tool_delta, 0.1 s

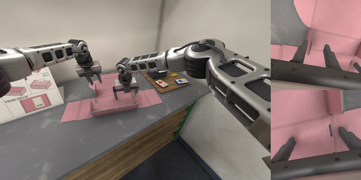R -55 401 446, -3 99 16, 97 -1 25, 108. L -230 326 484, 6 97 22, 96 -11 24, 40. Base. Head -11 39. Camera 1217, 0 63 78, 100 0 0

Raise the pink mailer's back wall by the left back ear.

R497500519494499500502 L506480509512494503500 B500500500 E501500
